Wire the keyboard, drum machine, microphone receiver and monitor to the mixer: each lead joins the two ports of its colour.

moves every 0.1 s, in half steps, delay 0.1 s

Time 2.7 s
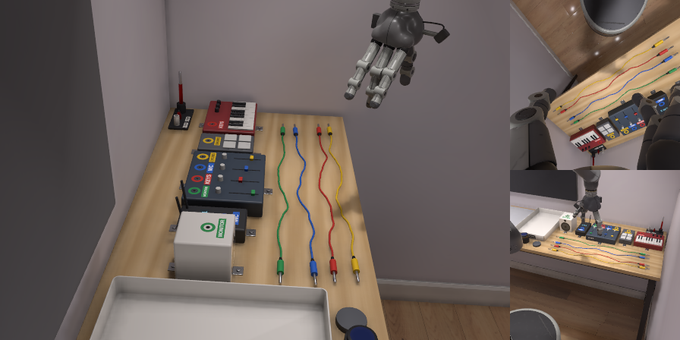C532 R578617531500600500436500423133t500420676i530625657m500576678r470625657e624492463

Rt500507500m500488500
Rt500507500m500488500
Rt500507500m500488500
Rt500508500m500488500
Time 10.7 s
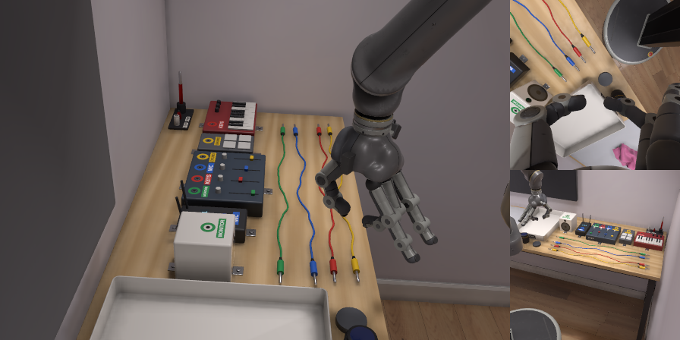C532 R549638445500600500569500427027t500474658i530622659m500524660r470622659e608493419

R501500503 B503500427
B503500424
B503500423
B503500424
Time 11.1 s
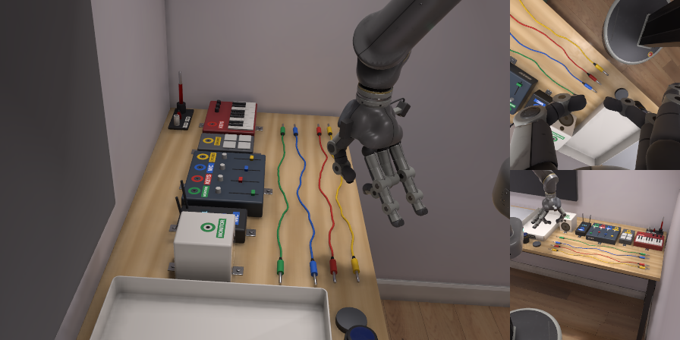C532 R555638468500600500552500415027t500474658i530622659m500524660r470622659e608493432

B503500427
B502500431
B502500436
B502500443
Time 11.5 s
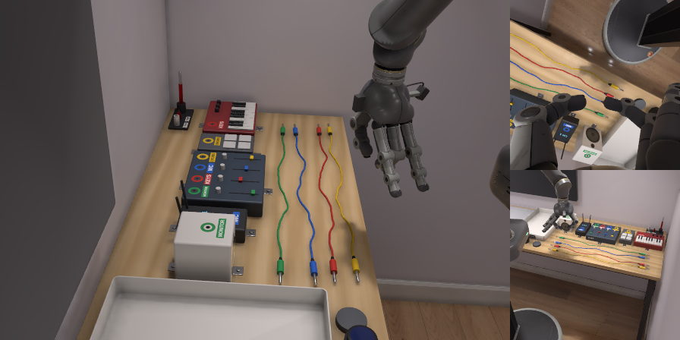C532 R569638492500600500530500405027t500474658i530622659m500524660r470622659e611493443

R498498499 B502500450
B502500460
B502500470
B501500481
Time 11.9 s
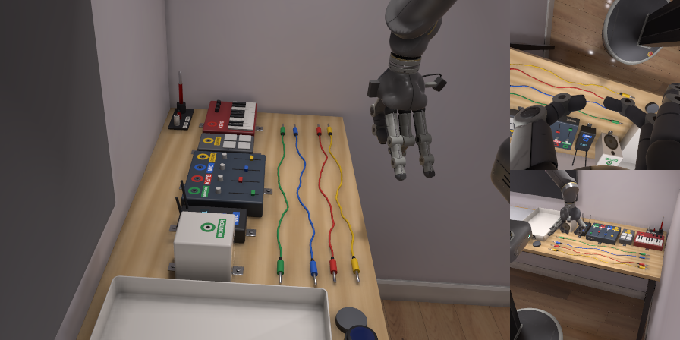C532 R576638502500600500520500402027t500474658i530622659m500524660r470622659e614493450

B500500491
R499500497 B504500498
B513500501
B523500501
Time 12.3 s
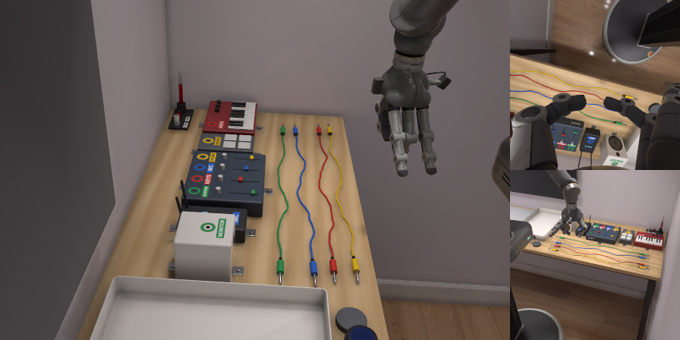C532 R577637505500600500519500402027t500474658i530622659m500524660r470622659e614493453

B533500499
B542500499
B550500499
B556500498
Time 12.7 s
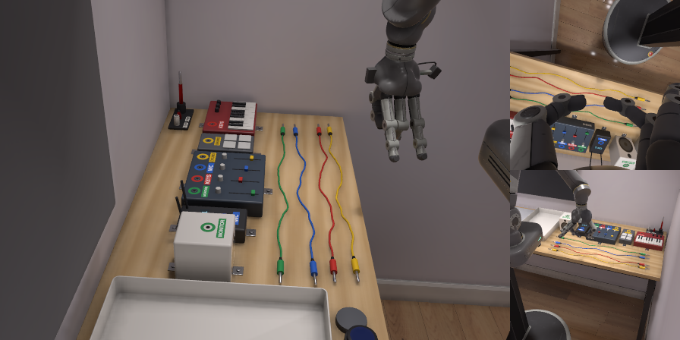C532 R576638527500600500518500402027t500474658i530622659m500524660r470622659e613493471

B560500498
B564500499
B566500499
B565500499
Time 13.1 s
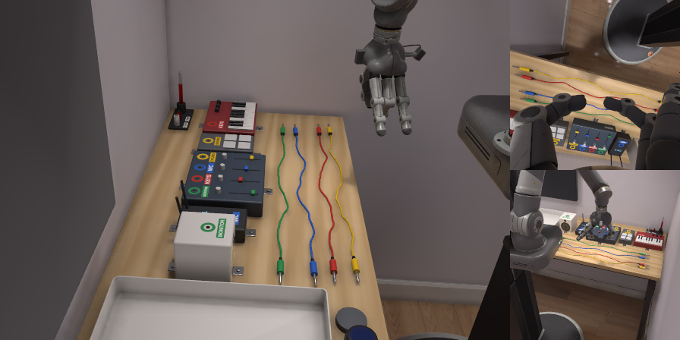C532 R575638552500600500518500402027t500474658i530622659m500524660r470622659e611493499

B563500499
B560500499
B556500499
B549500499
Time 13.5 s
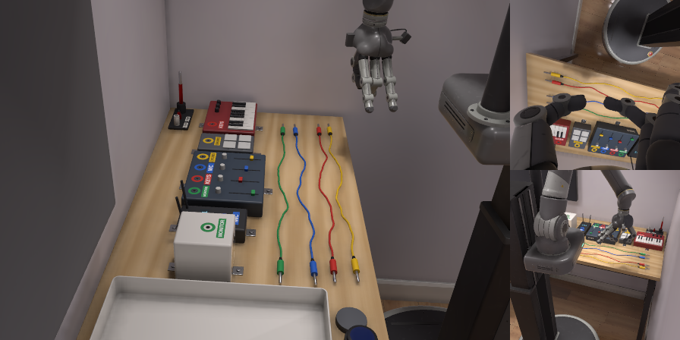C532 R574638579500600500518500402027t500474658i530622659m500524660r470622659e610493526

B541500499
B532500499
B523500499
B512500500
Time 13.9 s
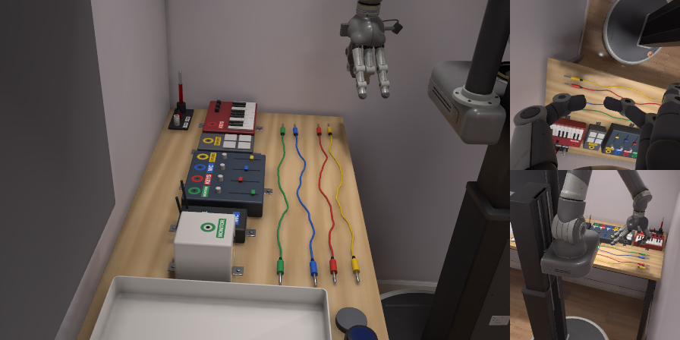C532 R573638595500600500518500402027t500474658i530622659m500524660r470622659e609493542

B503500502
B499500507
B499500515
B499500523
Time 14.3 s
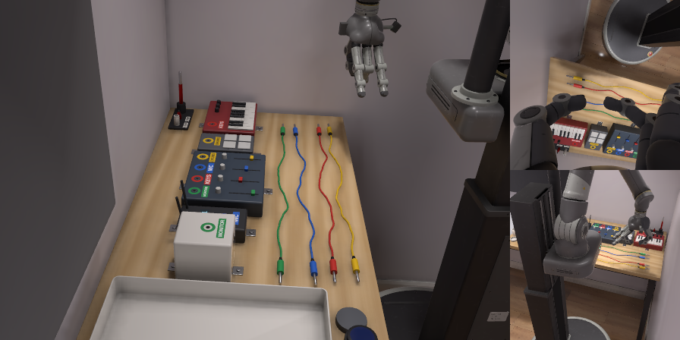C532 R571638593500600500520500402027t500474658i530622659m500524660r470622659e609493541

R498500499 B499500530
R499500497 B498500536
B498499543
R500500500 B498499549
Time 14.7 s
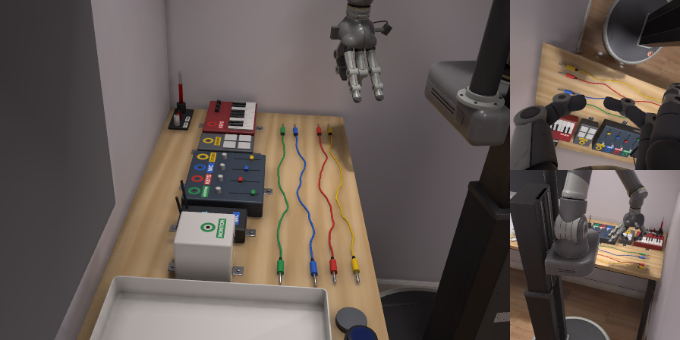C532 R564638584500600500530500405027t500474658i530622659m500524660r470622659e606493536

B497499555
R501500498500498500500 B497499560
B497499565
R500500500 B496499570
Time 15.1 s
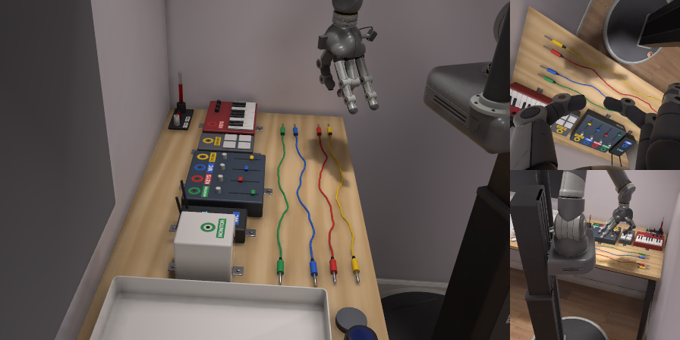C532 R553638565500600500548500412027t500474658i530622659m500524660r470622659e603493526

B496499573
B496499575
B496499578
B496499580
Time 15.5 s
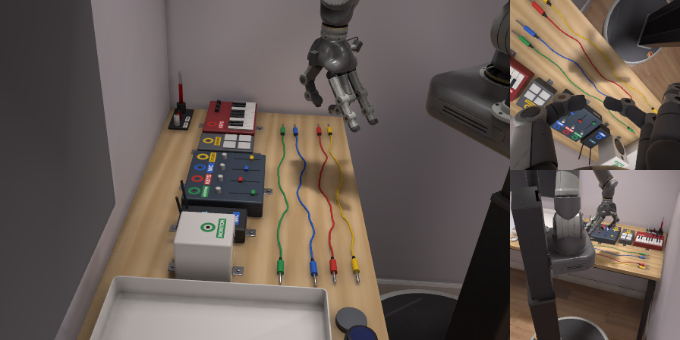C532 R544638538500600500567500426027t500474658i530622659m500524660r470622659e603493512

B497499581
B497499580
B496499580
B496499579
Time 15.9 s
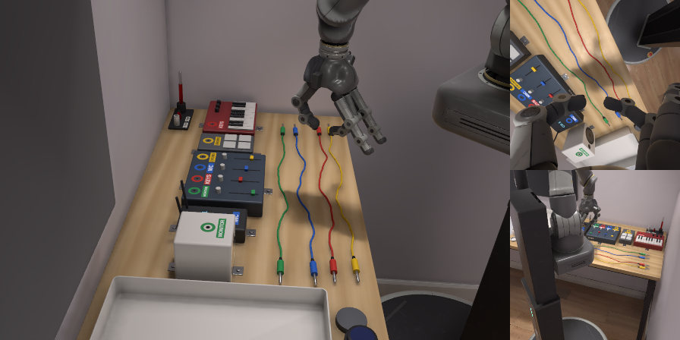C532 R542638509500600500584500445027t500474658i530622659m500524660r470622659e606493499

B496499577
B497499574
B497499570
B497499567
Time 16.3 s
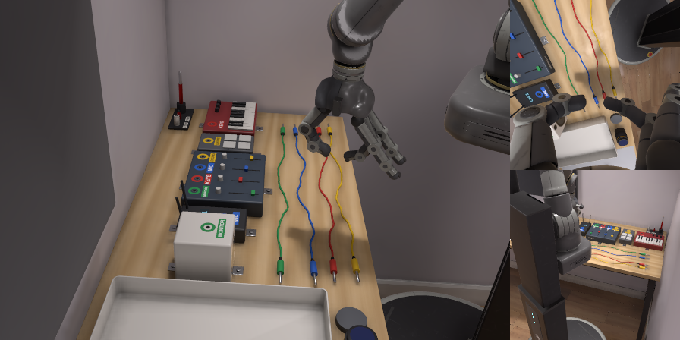C532 R548638479500600500595500469027t500474658i530622659m500524660r470622659e611493487

B497499562
B498499557
B498499551
B498499545
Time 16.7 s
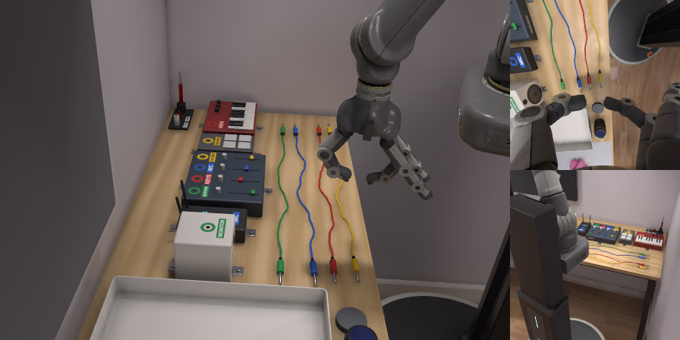C532 R556638461500600500599500485027t500474658i530622659m500524660r470622659e617493479

B498499539
B499499532
R499500502 B500499525
B500499517
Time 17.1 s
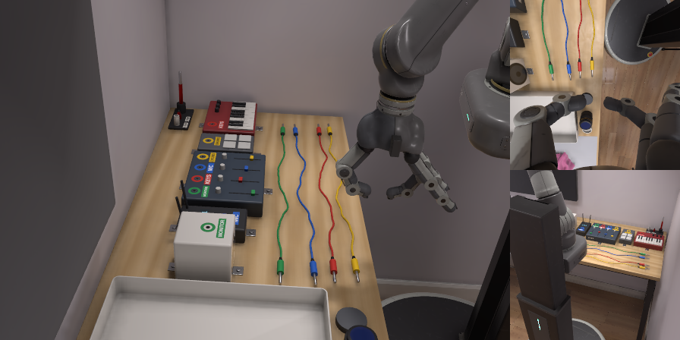C532 R561638453500600500600500494027t500474658i530622659m500524660r470622659e621493475

R498500504500502500500 B500499510
hold
hold
hold
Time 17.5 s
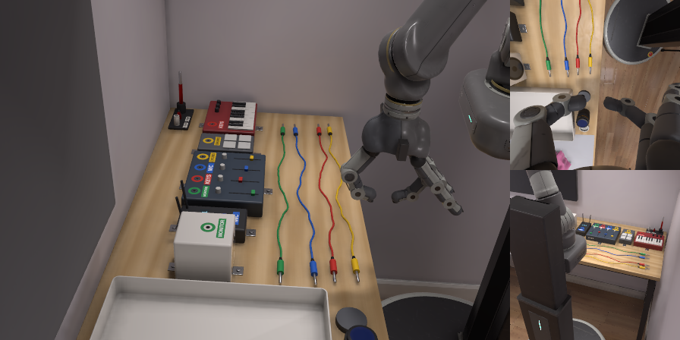C532 R562638451500600500600500495027t500474658i530622659m500524660r470622659e622493474

hold
R482514504 B500500500
R459530510499500497500
R442542512
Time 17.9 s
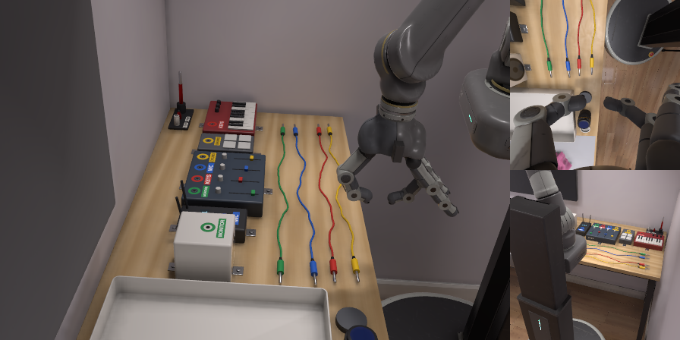C532 R558641452501600500600499495027t500474658i530622659m500524660r470622659e617496471

R433550514499500497500
R431556515499500497500
R429560514
R431562515499500497500
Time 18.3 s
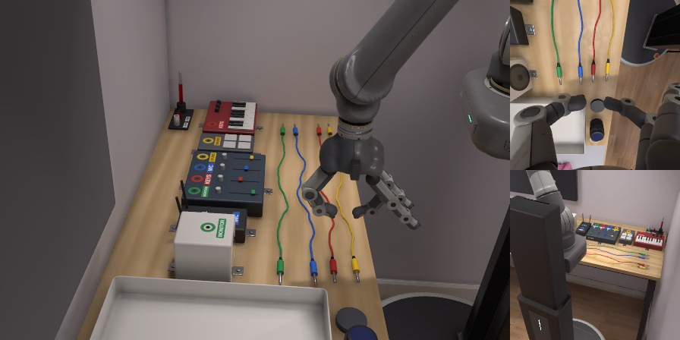C532 R542654455503600500600497495027t500474658i530622659m500524660r470622659e601507464

R432562516
R435562515
R441558514500498500500
R447554510
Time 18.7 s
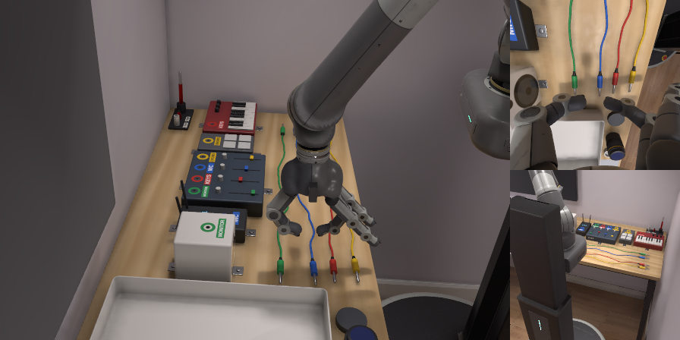C532 R528668459506600500600494496027t500474658i530622659m500524660r470622659e585521461

R454550510
R466538509
R477526506
R487514502
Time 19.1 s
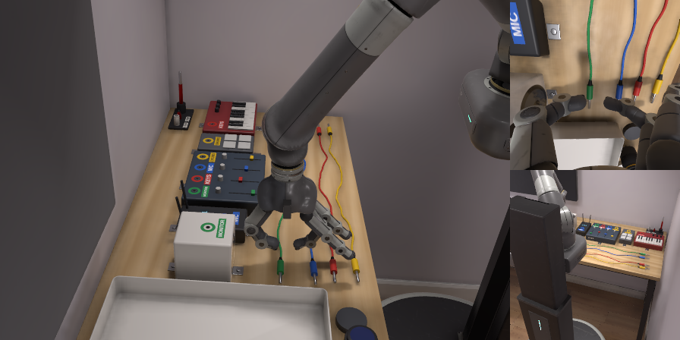C532 R520677460506600500600494496027t500474658i530622659m500524660r470622659e577530460

hold
hold
hold
hold
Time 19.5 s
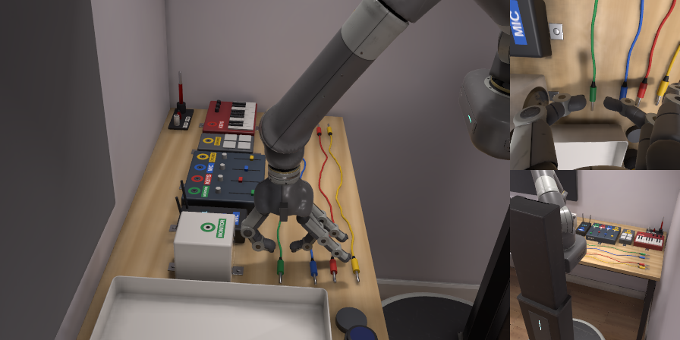C532 R519677460505600500600495496027t500474658i530622659m500524660r470622659e577530460

R496520498498500499500
R495538497
R496542498
R501534498e483522502
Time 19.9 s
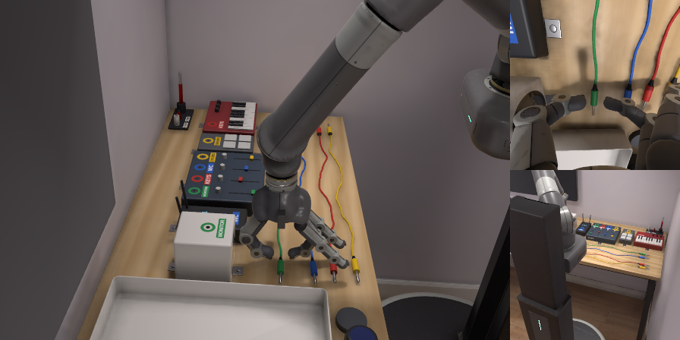C532 R519685460506600499600494496027t500474658i530622659m500524660r470622659e574535460

R504530500
R501524503
R500514500
hold
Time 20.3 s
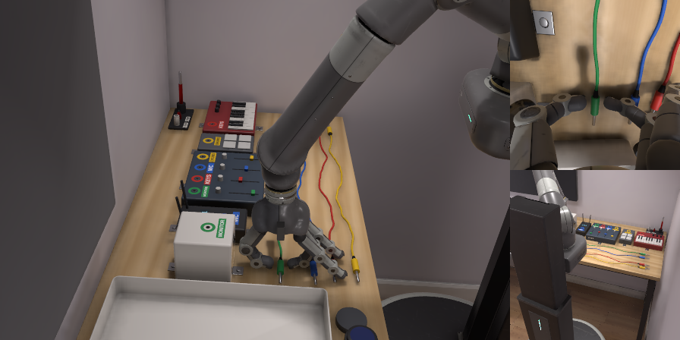C532 R519688460505600499600495496026t500475657i530622659m500524660r470622659e571538460

hold
Rt500504501i500502498m500495500r500502498
hold
Rm500495500
Rt500503501i500503497m500495500r500503497
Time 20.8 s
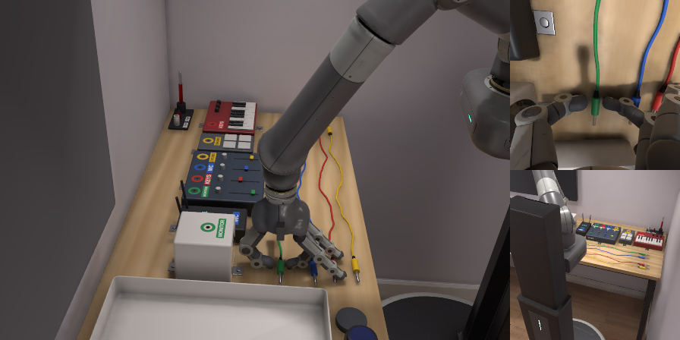C532 R519688460505600499600495496019t500477657i530621660m500520660r470621660e572538460

Rm500495500
Rt500503501m500495500
Rt500503500m500495500
Rt500503500m500495500
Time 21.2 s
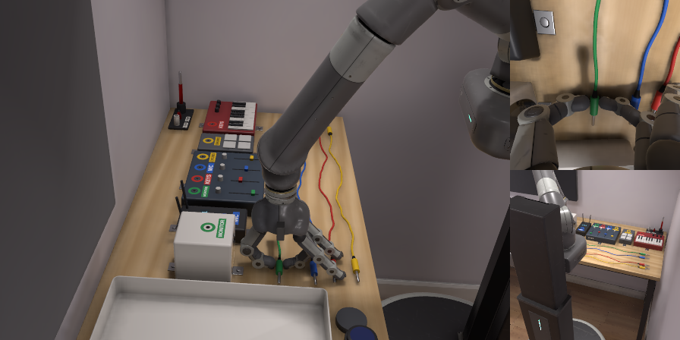C532 R519688460505600499600495496011t500480658i530621660m500515660r470621660e572538460

Rt500499500m500499499
Rt500507496i500501499m500487492r500502498
Rt500515491i500498501m500475482r500498501
R502504501t500521487i500495504m500469476r500495504
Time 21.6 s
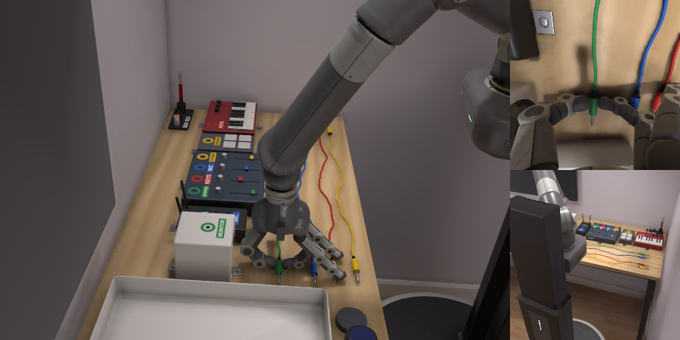C532 R519689460505600499600495496007t500481656i530620661m500512659r470620661e571538460

R502500501t500521488i500493506m500469477r500493505
R498494499i500492506m500469477r500493505
R498484499t500520488i500493505m500468477r500495503
R500472500m500468476
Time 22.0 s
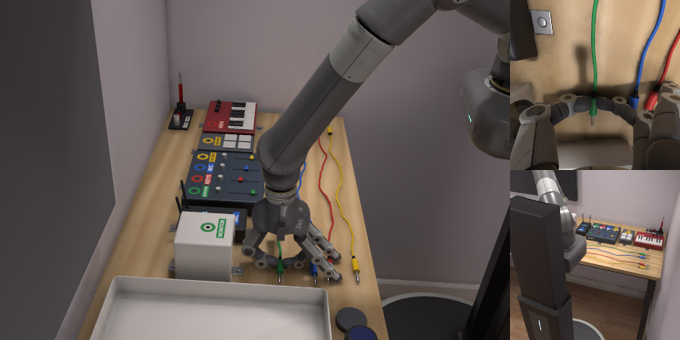C532 R519688460506600499600494496005t500483656i530612668m500511659r470608670e572537460

R500462500t500520487i500495503r500502499
R500452500
R501456503i500496502
R500466500i500496502
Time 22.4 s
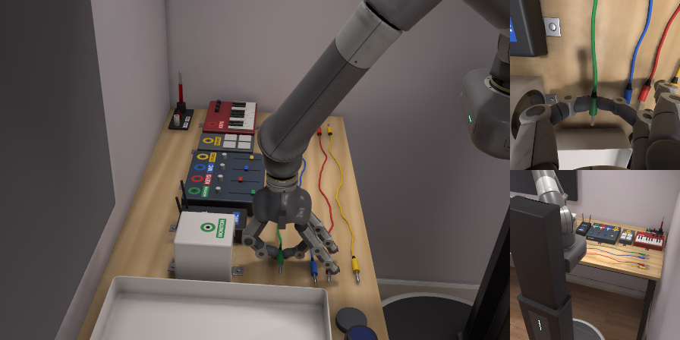C532 R519679460505600499600495496005t500483656i530606671m500511659r470607671e576530461

R500482500i500495503r500501499
R500494500i500495503
hold
hold
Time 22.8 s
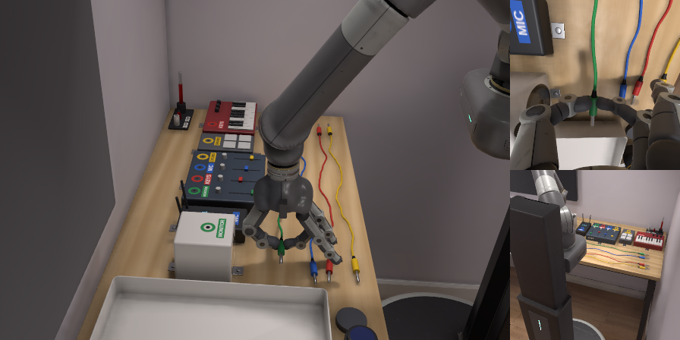C532 R519675460505600499600495496005t500483656i530601674m500511659r470604673e577529461

hold
hold
Ri500515490r500508494
Ri500519487
Ri500519487
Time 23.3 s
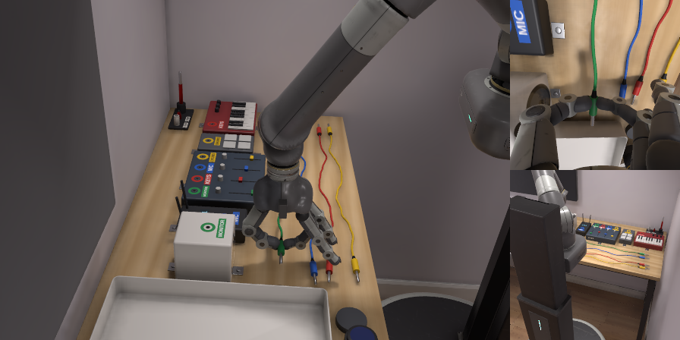C532 R519675460505600499600495496005t500483656i530611668m500511659r470605672e577529461

Ri500515488r500508494
Rr500508494
Rr500508494
Rr500508494
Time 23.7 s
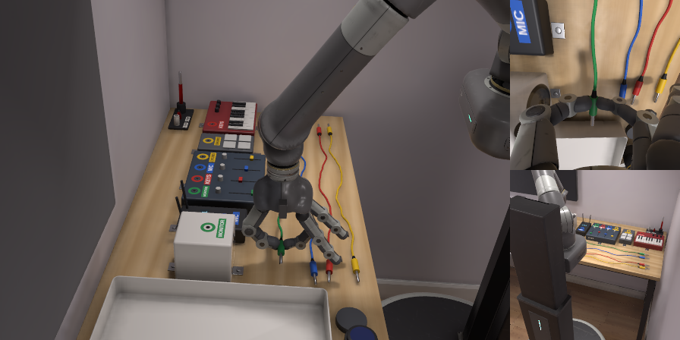C532 R519675460505600499600495496005t500483656i530626656m500511659r470607671e577529461

hold
hold
R493476510505498498500
R482452520513496498500
R474434527517494498500
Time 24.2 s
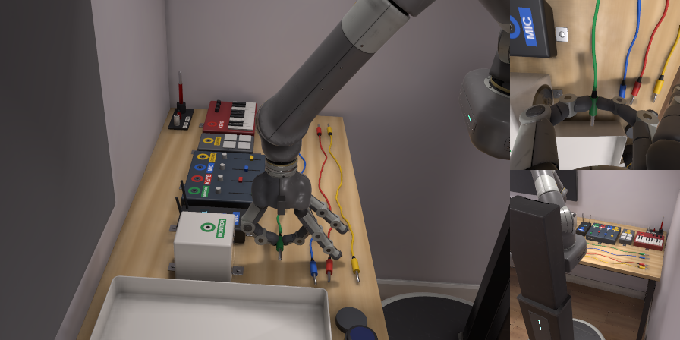C532 R517668463506600505600494498005t500483656i530626656m500511659r470608670e579528460

R467426532522492496500
R459428539527490496500
R454440548531490496500
R450456551535490498500e502542462
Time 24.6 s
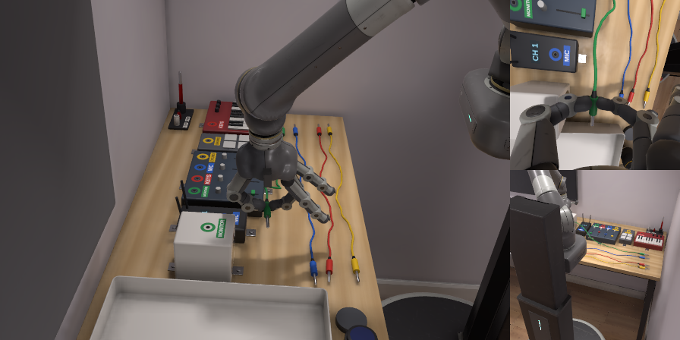C532 R509655471508597523600491503005t500483656i530626656m500511659r470608670e582528456

R449468550535488498500e500558453
R449478550534488500500e495568454
R449484552536488501500e493574458
R449490552536490501500e490580463
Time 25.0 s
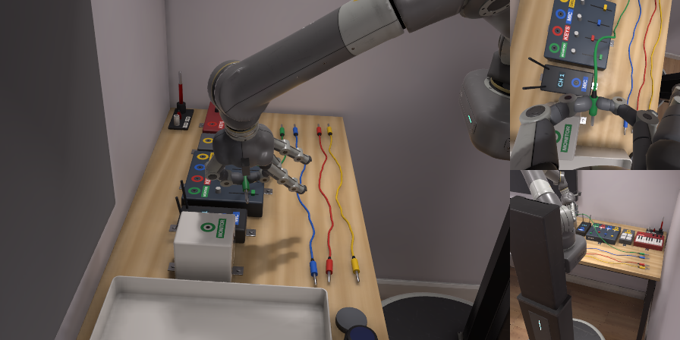C532 R497649483505587548599489509005t500483656i530626656m500511659r470608670e581542447

R449494550535490503500e491584466
R448496554534488504500e491588470
R447500558533488506500e489592478
R447510560530490507500e482590491
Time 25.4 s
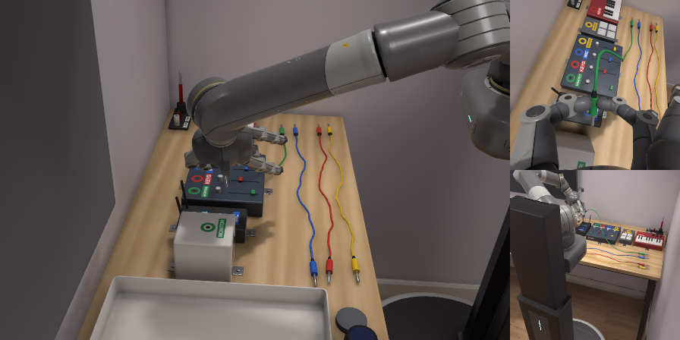C532 R485647496499573569598488514005t500483656i530626656m500511659r470608670e578561442

R449522561526492507500e475582505
R453532559518494505500e474574515
R459538555512496504500e474574520
R465542549508498502500
